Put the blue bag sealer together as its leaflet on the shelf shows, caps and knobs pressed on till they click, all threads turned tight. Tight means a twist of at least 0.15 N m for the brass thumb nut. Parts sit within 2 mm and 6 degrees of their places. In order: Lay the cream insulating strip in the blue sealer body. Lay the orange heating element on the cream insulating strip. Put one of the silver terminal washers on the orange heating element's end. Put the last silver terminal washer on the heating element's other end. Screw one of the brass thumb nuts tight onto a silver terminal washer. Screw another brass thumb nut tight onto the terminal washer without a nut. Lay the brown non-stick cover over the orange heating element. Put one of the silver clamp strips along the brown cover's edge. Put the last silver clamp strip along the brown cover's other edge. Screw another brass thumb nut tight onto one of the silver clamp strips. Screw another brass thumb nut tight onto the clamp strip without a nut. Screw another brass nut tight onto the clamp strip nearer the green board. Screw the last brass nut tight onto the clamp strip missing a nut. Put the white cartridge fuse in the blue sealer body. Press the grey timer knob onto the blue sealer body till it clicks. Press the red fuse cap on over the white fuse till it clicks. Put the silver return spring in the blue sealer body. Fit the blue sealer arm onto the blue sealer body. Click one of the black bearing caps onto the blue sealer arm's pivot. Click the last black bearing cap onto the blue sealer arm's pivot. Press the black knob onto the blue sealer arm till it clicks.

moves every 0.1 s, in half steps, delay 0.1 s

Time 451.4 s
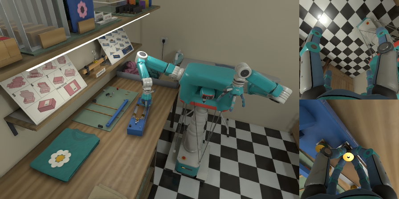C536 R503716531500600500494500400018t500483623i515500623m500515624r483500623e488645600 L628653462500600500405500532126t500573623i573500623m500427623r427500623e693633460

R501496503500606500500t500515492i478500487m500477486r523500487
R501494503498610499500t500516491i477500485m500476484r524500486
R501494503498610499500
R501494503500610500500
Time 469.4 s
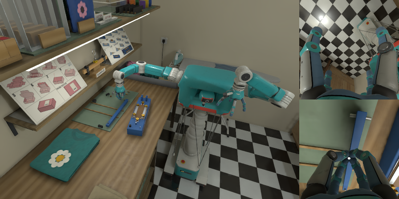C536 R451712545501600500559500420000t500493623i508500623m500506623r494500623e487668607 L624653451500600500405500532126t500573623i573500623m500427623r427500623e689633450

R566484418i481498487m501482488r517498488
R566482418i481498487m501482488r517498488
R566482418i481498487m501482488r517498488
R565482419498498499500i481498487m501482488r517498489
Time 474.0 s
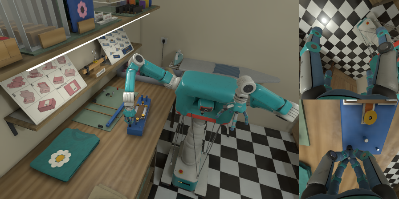C536 R475712475501600501560500420000t500493623i508500622m500506623r494500623e482627540 L615653423500600500405500532126t500573623i573500623m500427623r427500623e680633422

R501508503t501514491i481497487m502483489r517497489
R502508501t501514491i481497487m502483489r516497489
R502508501i481497487m502483489r516497489
R499508502i481497487m502483489r516497489
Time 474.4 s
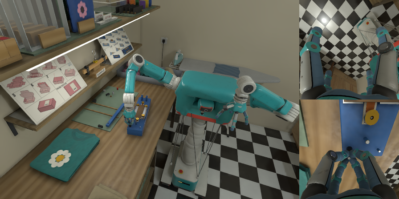C536 R475715475501600501559500420000t500493623i508500622m500506623r494500623e482628539 L615653423500600500405500532126t500573623i573500623m500427623r427500623e680633422

R501508503t501514491i481497487m502484490r516497490
R502506501t501514491i481497487m502484490r516497490
R499498502t501513492i482497489m502486492r514497492
Rt501514491i482497488m502485491r515497491
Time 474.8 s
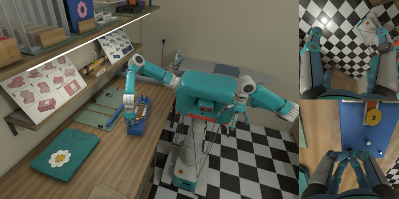C536 R475716475501600501560500420000t500493623i508500622m500506623r494500623e482628538 L615653423500600500405500532126t500573623i573500623m500427623r427500623e680633422

Rt501514491i481497487m502485490r515497490
Rt501514491i481497487m502485490r516497490
Rt501514491i481497487m502485490r516497490
Rt501514491i482497488m502484491r515497491
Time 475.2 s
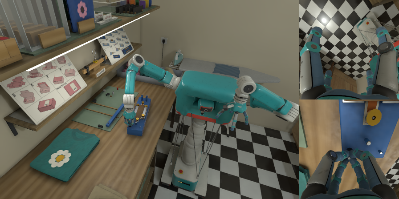C536 R475716475501600501560500420000t500493622i507500622m500506623r494500623e482628538 L615653423500600500405500532126t500573623i573500623m500427623r427500623e680633422

R502498501t501511493i485498491m502487493r512497493
Rt500504498i494499497m501495498r505499498
Rt500499500i501500500m500501500r499500500
Rt500498500i502500500m500502500r498500500
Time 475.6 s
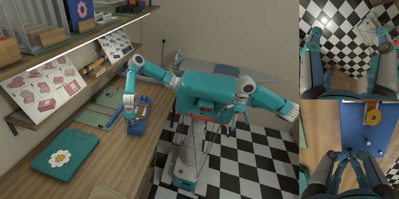C536 R475716475501600501559500420001t500492623i508500623m500506623r493500623e482628538 L615653423500600500405500532126t500573623i573500623m500427623r427500623e680633422

Rt500497500i503500500m500503500r497500500
Rt500497500i503500500m500504500r496500500
Rm500504500r496500500
Ri501500500m500505500
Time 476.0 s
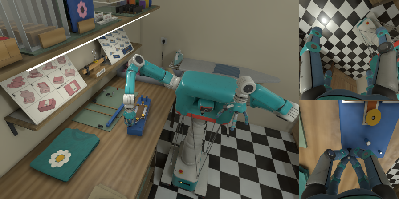C536 R475716475501600501559500420007t500488623i511500623m500509623r490500623e482628538 L615653423500600500405500532126t500573623i573500623m500427623r427500623e680633422

Rm500505500r497500500
Rt500499500i501500500m500503500
Rr498500500
hold
Ri501500500
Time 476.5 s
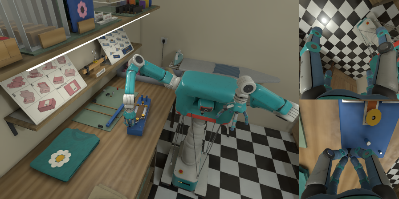C536 R475716475501600501560500420013t500487623i513500623m500514623r487500623e482628538 L615653423500600500405500532126t500573623i573500623m500427623r427500623e680633422

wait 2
R499490502t500498500i502500500m500502500r498500500
R499482502
R502476501
R498470504t500502500i498500500m500498500r502500500
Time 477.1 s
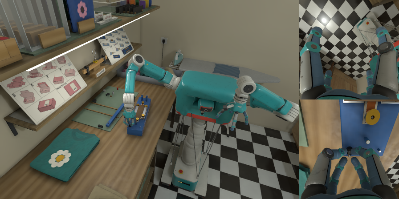C536 R475714475501600501560500420016t500485623i515500623m500515623r485500623e482627539 L615653423500600500405500532126t500573623i573500623m500427623r427500623e680633422

R476468514500498500500t500506497i491500496m500492496r509500496
R450470529500494500500t500502500i498500500m500498500r502500500
R427482544500492500500t500507497i490500495m500490495r510500495
R412492552500492500500t500498501i503500502m500502502r497500502
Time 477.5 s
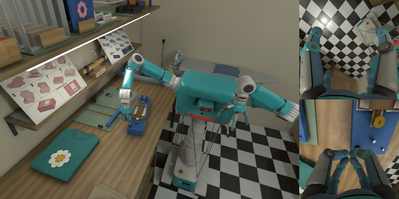C536 R468708479501600500562500421009t500489622i510500622m500511621r490500622e480629545 L615653423500600500405500532126t500573623i573500623m500427623r427500623e680633422

R405496555500490500500t500498501r497500502
R403498556502490501500
R405498557502490501500
R407498556501490503500
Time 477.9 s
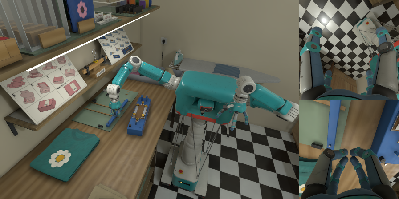C536 R449708489501600500567499426010t500488623i512500623m500512623r488500623e477637554 L615653423500600500405500532126t500573623i573500623m500427623r427500623e680633422

R416498549499492502500
R428496540500492500500
R448494528
R467496518501496503500
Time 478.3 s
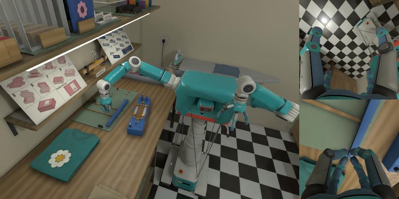C536 R429707500502600500572499430011t500488623i512500623m500512623r488500623e476638553 L615653423500600500405500532126t500573623i573500623m500427623r427500623e680633422

R485498510
R495498504
hold
hold
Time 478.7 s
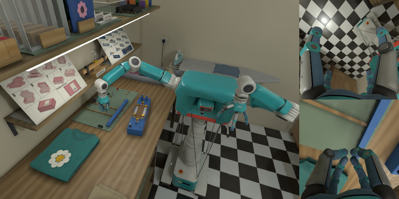C536 R426707502501600500573500431011t500488623i512500623m500512623r488500623e476637551 L615653423500600500405500532126t500573623i573500623m500427623r427500623e680633422

B499500500
B490500500
B476500500
R504494509 B463500500
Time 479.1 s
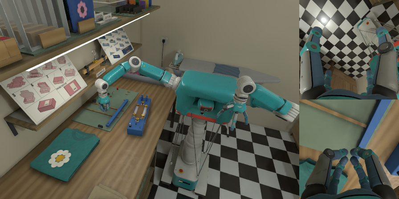C536 R427708504501600501573500431011t500488623i512500623m500512623r488500623e477637553 L615654425500600501405500532126t500573623i573500623m500427623r427500623e680633424

B456500500
B457500499
B467500499
B482500499
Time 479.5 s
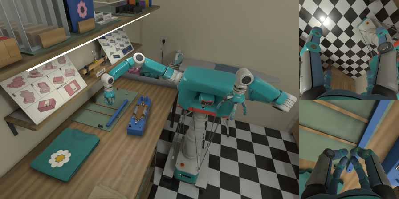C536 R433707523500600500573500431011t500488623i512500623m500512623r488500623e483637570 L622653444500600500405500532126t500573623i573500623m500427623r427500623e686633440

hold
hold
hold
hold
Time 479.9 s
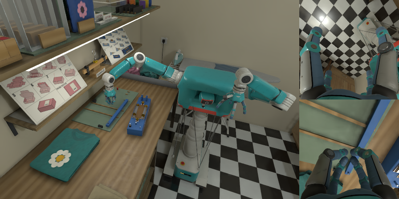C536 R434707525501600500573500431011t500488623i512500623m500512623r488500623e484637574 L622653446500600500405500532126t500573623i573500623m500427623r427500623e687633444

hold
hold
hold
hold
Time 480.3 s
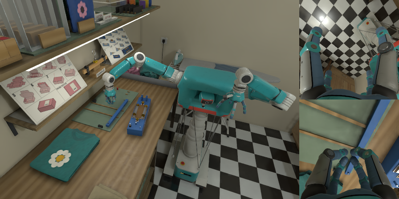C536 R434707525501600500573500431011t500488623i512500623m500512623r488500623e484637574 L622653446500600500405500532126t500573623i573500623m500427623r427500623e687633445

R492510518
R482524536
R473536556499500502500
R467538568500500504500
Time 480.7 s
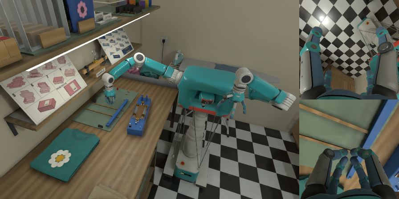C536 R431711530500600500573500431011t500488623i512500623m500512623r488500623e484639576 L622653446500600500405500532126t500573623i573500623m500427623r427500623e687633444

R469528568501500510500e491566566
R472512560502500517500
R472502560503502520500
R468498567506500526500
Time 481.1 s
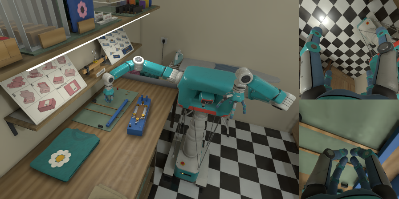C536 R425717542493600500573505431011t500488623i512500623m500512623r488500623e482652590 L622653446500600500405500532126t500573623i573500623m500427623r427500623e687633444

R463498580507500536500
R458498589507500541500
R458496593507500541500e530558569
R458496593508500539500e532558561
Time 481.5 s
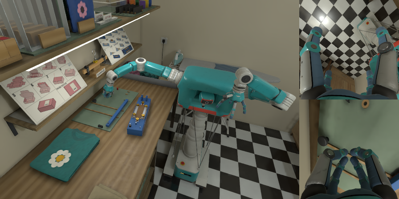C536 R415717562466594505568529432011t500488623i512500623m500512623r488500623e487661605 L622653446500600500405500532126t500573623i573500623m500427623r427500623e687633444

R457500590507500536500e533546552
R457500590505500532500e533550543 Le504494502
R457498590503500527500e531542535
R456500592501498519500
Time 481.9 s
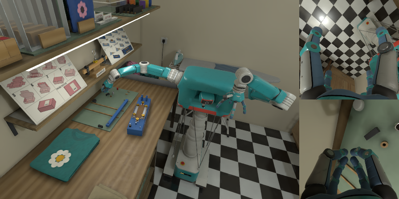C536 R405716581443582509558547433011t500488623i513500623m500512623r488500623e494673617 L622653446500600500405500532126t500573623i573500623m500427623r427500623e687633444

R457500590499498511500
R460498581497500505500
R466498570496500503500
R475498553497498501500
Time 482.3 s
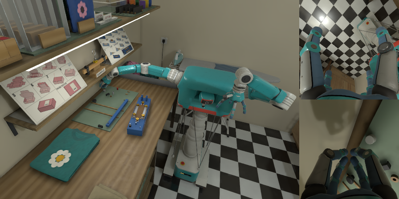C536 R395717600437577507555551433011t500488623i513500623m500512623r488500623e498677620 L622653446500600500405500532126t500573623i573500623m500427623r427500623e688632445

R483498534 L502498501
R490498518
R496498507
hold
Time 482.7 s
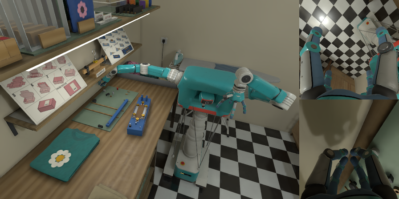C536 R391717606437577506555550433011t500488623i513500623m500512623r488500623e496677619 L622653446500600500405500532126t500573623i573500623m500427623r427500623e688632445

hold
R502516496494500485500
R504534493490500472500
R503544490491500467500
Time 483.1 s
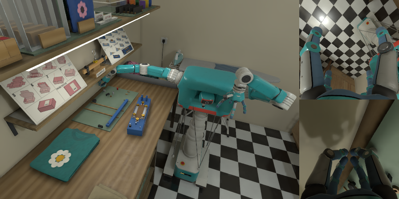C536 R392719606443582504559544432011t500488623i513500623m500512623r488500623e495677617 L623653446500600500405500532126t500573623i573500623m500427623r427500623e688632445

R504548493491498470500
R504540497494498483500
R503528499
R502514501
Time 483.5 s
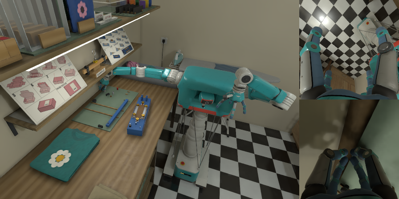C536 R393729604457590498566530431011t500488623i513500623m500512623r488500623e488679607 L622653446500600500405500532126t500573623i573500623m500427623r427500623e688632445

hold
hold
hold
hold
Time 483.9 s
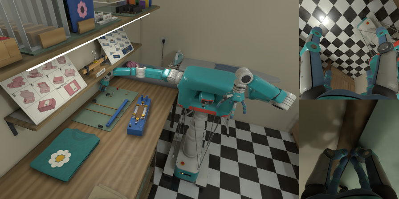C536 R393730604457590499566530431011t500488623i513500623m500512623r488500623e488680606 L622653446500600500405500532126t500573623i573500623m500427623r427500623e688632445

hold
hold
R499502502503500499500
R499506502
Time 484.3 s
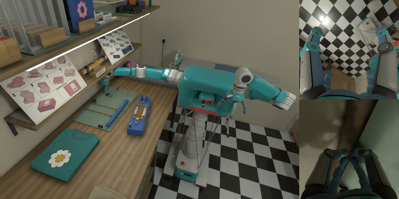C536 R393730605457590499566530431011t500488623i513500623m500512623r488500623e488680606 L622653446500600500405500532126t500573623i573500623m500427623r427500623e688632445

R497506501
R500504500
hold
hold
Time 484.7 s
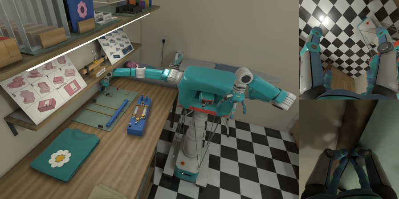C536 R392732605457590500566531431011t500488623i513500623m500512623r488500623e488680605 L622653446500600500405500532126t500573623i573500623m500427623r427500623e688632445

hold
R506498501
R511498501498500499500
R515498502
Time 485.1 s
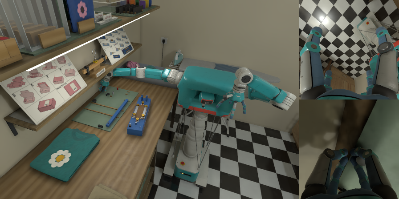C536 R393732605457590500566531431011t500488623i513500623m500512623r488500623e488680606 L622653446500600500405500532126t500573623i573500623m500427623r427500623e688632445

R517498502
R517498502
R518498501
R518498501
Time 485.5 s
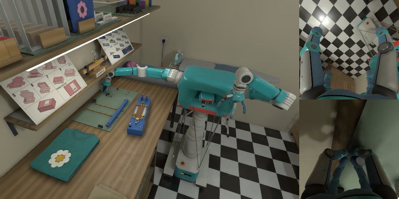C536 R396732605458591499566530431011t500488623i513500623m500512623r488500623e491680611 L622653446500600500405500532126t500573623i573500623m500427623r427500623e688632445

R517496502
R517496502
R518498501
R518498501
